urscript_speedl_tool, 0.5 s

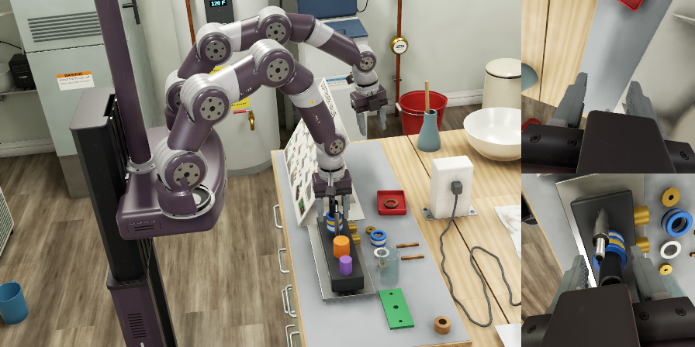R 99 1007 1351, 1 100 0, 100 -1 7, 55. L 247 929 1658, 12 99 1, -96 12 -24, 51. Base. Camera 1131, -5 54 84, 100 9 0

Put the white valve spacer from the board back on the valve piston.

speedl(in_tool([0.001, 0.002, -0.060, 0.00, 0.00, 0.00]), a=5) # right
rq_move(106) # right
speedl(in_tool([0.000, 0.000, 0.000, 0.00, 0.00, 0.00]), a=5) # left
rq_move(117) # left
set_base([0.000, 0.000, 0.000])
